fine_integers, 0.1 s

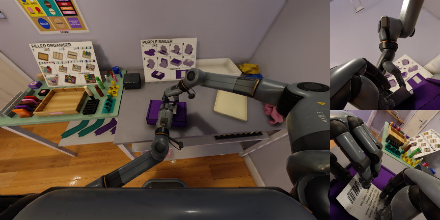R 556 -33 86, -1 1 -100, 20 98 1, 21, tips 17 28 124, 25 66 125, 6 65 125, -14 66 121. L 482 -22 108, 81 -10 -57, -57 8 -82, 20, tips 17 -29 124, 25 -65 125, 6 -65 125, -14 -66 121. Base. Head 0 53. Camera 122 0 591, 61 0 -79, 0 -100 0
55588,-3290,8584,-3113,-31104,-160,2085,1657,2816,12401,2522,6570,12454,560,6531,12466,-1426,6576,12104,48242,-2194,10786,-15517,17599,-9076,1973,1666,-2911,12408,2517,-6527,12486,560,-6542,12457,-1428,-6593,12051,0,0,0,3,9193

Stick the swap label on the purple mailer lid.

55674,-3382,7858,-3064,-31092,-189,2046,1468,2954,12373,2503,6576,12451,560,6712,12533,-1408,6582,12100,47999,-2149,10573,-15531,17611,-9065,2067,1665,-2808,12407,2481,-6523,12486,560,-6551,12454,-1411,-6602,12047,4,0,0,1,9193
